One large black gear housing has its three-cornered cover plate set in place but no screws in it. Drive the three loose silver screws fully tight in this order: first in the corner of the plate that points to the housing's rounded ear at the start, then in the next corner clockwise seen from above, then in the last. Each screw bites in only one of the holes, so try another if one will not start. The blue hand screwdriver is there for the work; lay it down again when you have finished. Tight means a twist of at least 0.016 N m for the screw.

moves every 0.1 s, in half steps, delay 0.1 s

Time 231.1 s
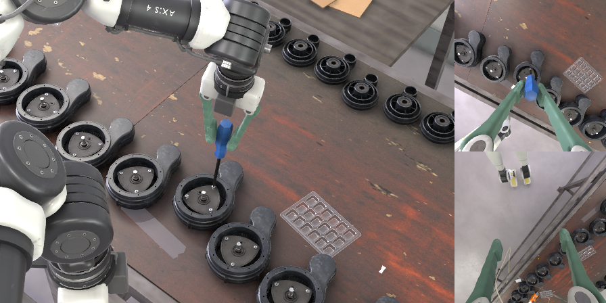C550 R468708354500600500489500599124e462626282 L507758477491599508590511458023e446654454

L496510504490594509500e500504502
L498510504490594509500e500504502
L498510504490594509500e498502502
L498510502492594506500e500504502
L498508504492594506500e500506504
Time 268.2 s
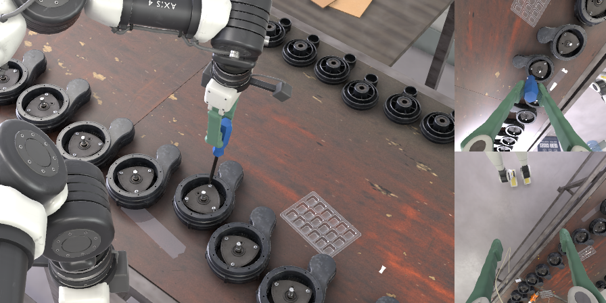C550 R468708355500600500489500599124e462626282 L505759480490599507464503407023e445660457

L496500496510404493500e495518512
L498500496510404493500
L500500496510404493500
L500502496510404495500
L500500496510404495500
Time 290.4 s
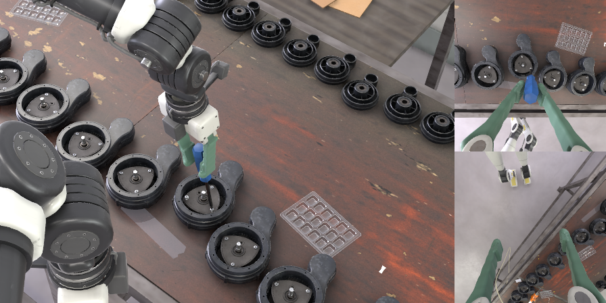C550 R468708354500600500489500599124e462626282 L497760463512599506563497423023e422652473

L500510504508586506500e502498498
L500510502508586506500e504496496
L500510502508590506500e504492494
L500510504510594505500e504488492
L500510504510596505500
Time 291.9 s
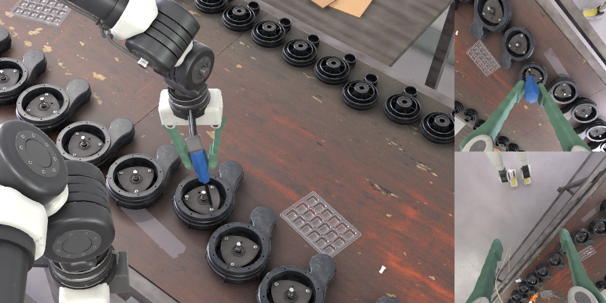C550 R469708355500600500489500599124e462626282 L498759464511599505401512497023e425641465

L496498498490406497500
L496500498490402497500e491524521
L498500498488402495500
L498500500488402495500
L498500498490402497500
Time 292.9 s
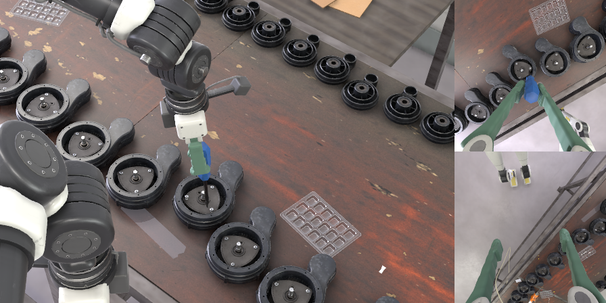C550 R468708354500600500489500599124e462626282 L497759463511599505521502402023e422650473

L502500496490414497500
L502498496490410497500
L502498498490406497500
L502500500490406495500
L502500500490406495500
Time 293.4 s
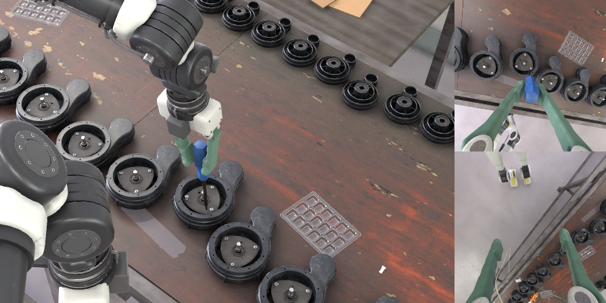C550 R468708354500600500489500599124e462626282 L497759463511599505588492453023e422653474

L504500500490406497500
L504500500490406497500
L502500500490406497500e502520506
L502500500490404495500
L502500502490404495500
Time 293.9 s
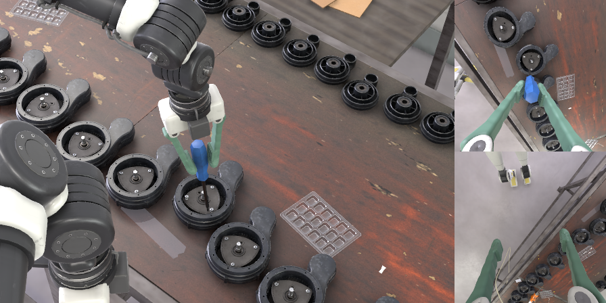C550 R469708354500600500489500599124e462626282 L498759463511599505586488549023e422658475

L502498504488406495500
L502498504488406497500
L502500502488406497500
L500500502490406497500e500520506
L500500504490406497500
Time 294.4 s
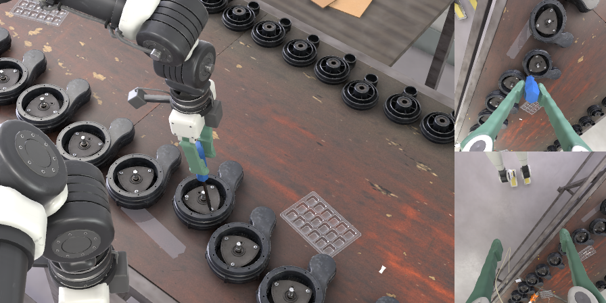C550 R468708354500600500489500599124e462626282 L498759463511599504523493597023e422660476

L500500504490404495500
L498498504490404495500
L498498502490406497500
L498500502488406497500
L498502500492430496500
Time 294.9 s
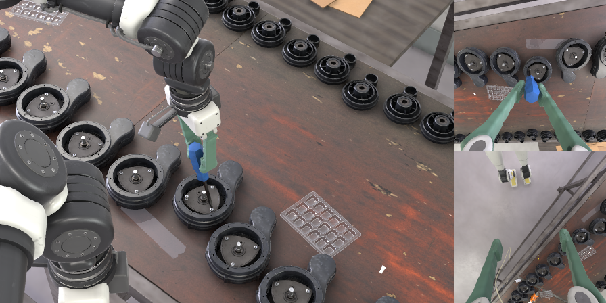C550 R468708354500600500489500599124e462626282 L498758464511599504430505572023e421664478

L498500500496470498500
L500498500
hold
hold
L500502500
L498504502
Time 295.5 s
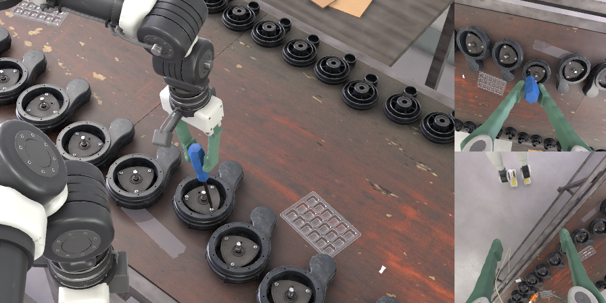C550 R468708354500600500489500599124e462626282 L498759464511599504421506562023e421664478

L498506504
L500508502e502496498
L500506500e500492498
L500502500502498500500
hold
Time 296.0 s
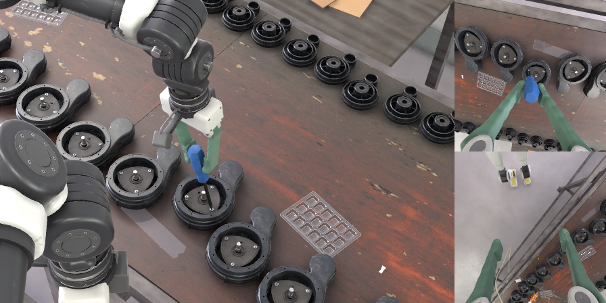C550 R468708354500600500489500599124e462626282 L498760465511599504422507562023e421664478

hold
hold
L500504502500502500500
L500506502502510500500
L500510502504524502500
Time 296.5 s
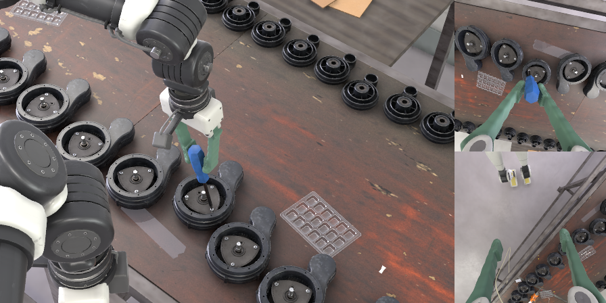C550 R468708354500600500489500599124e462626282 L498760465512599504421507562023e421664478

L502510502506554504500
L504510502510580505500
L504510504510594505500
L504510504510596505500e504492496
L504510502510596503500e502496498
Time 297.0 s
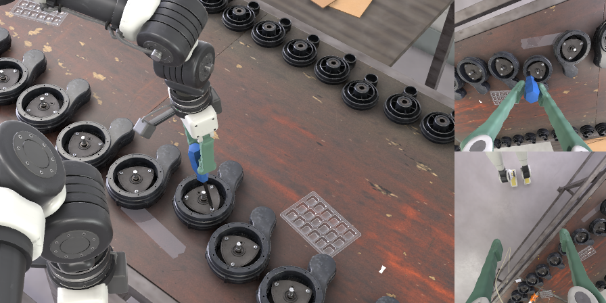C550 R468708354500600500489500599124e462626282 L498760465511599505467500594023e422661476

L506510496512598503500e508494494
L506510492512600505500
L506510492510602505500
L502510492510602505500
L498512494510600505500
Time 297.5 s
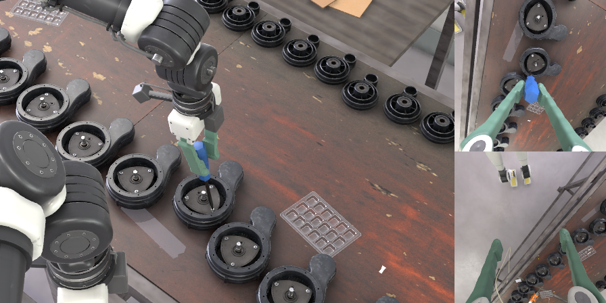C550 R468708354500600500489500599124e462626282 L499760464511599505556489582023e424657474

L496510498510598505500
L496510500508598506500
L498510500510598505500e502492496
L498510500510600505500e502492496
L498510502510602505500e504488492
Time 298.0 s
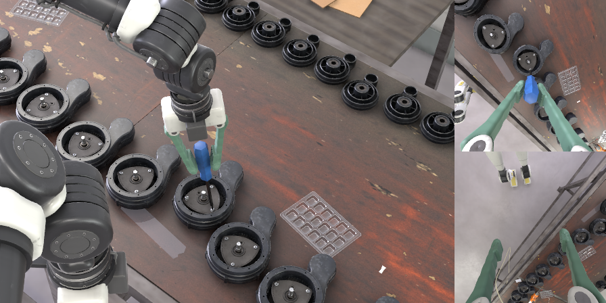C550 R468708354500600500489500599124e462626282 L499760463512599505599489494023e424652472

L496510502510602505500e502486492
L496510502512600505500
L498510502510600505500
L498510504510600505500
L500510504510602505500
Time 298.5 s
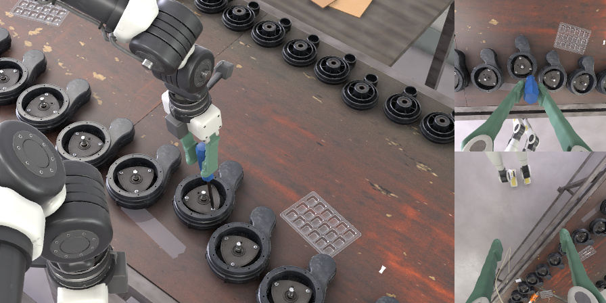C550 R468708354500600500489500599124e462626282 L498760464512599505552498415023e424646469

L500510504512602505500
L500510504512600505500e507490490
L500510504510600505500e507488488
L502510504510602505500e511482481
L502510504510602505500e513484481
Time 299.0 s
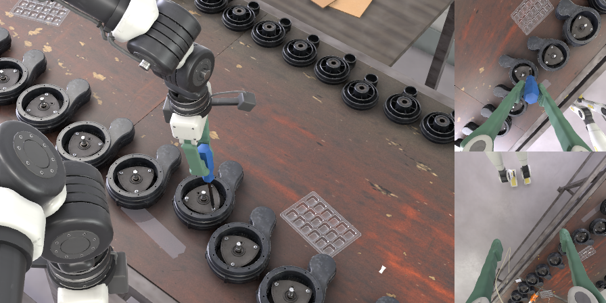C550 R468708354500600500489500599124e462626282 L498760464512599505470508405023e426642466

L502510504512600505500
L502510502512600505500
L502510502512602505500
L504510502512604505500
L504508502510600505500
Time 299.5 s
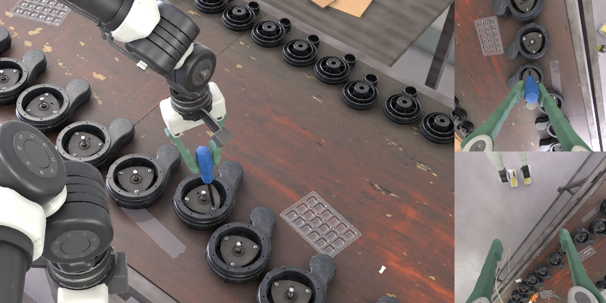C550 R468708354500600500489500599124e462626282 L499760465512599505405513471023e429636459

L502500500506564504500e507492486
L500492500502520502500e492500506
L498490500498466500500e482518529
L496492500492422496500e480526537
L494500500490404495500e486524529
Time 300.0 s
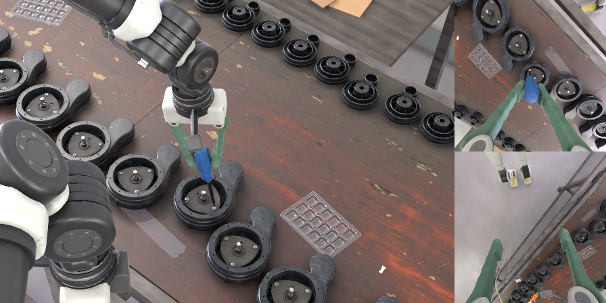C550 R469708354500600500489500599124e462626282 L499759465511599505401511507023e428636459

L498498498488402495500
L498502496488402497500
L500500496490402497500
L498500496490400497500
L498500498490402495500
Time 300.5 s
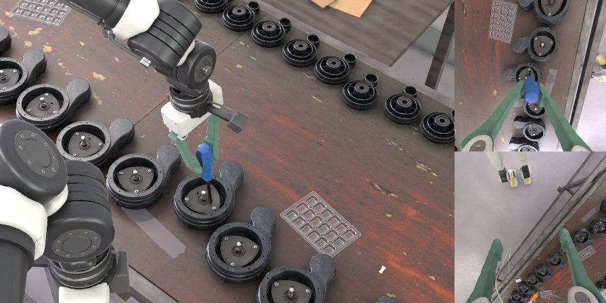C550 R469708354500600500489500599124e462626282 L498759465511599505436511424023e426641465

L500500498490404495500e491524521
L500500496490404495500
L500500496490404497500
L502500496490404497500
L502500496490404495500
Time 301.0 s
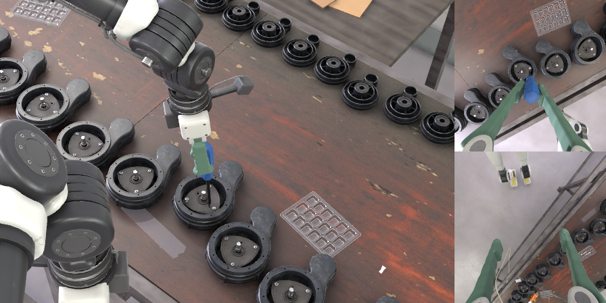C550 R468708355500600500489500599124e462626282 L498759464511599505524503403023e424647470

L502500498490406495500
L502500498490406495500
L502500498490404495500e499520510
L504500498490404495500
L504500500490404495500
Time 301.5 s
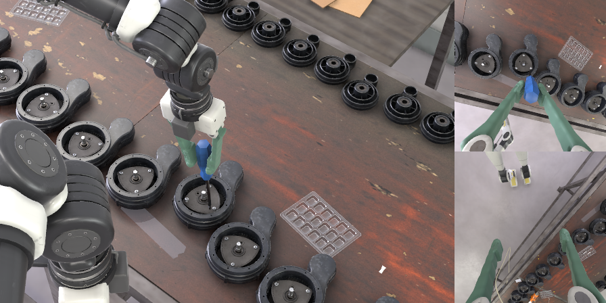C550 R468708354500600500489500599124e462626282 L499759463511599506595491469023e424653472

L504498500490404495500
L502500500490404497500e500520508
L502500500490406495500
L502500502490406495500
L502498502490404495500
